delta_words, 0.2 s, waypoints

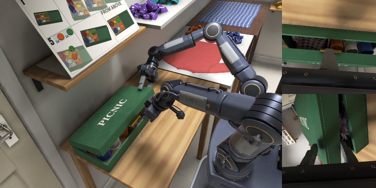R -39 681 854, -33 45 -83, 47 84 27, 55. L -30 642 624, -47 84 28, -52 0 -86, 0. Base. Camera 802, -5 64 77, 100 8 0

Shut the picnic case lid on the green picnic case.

R right 4 down 9 near 4 tipaway 3 ccw 1 tipleft 3 close 1 L near 1 tipaway 0 B500500500
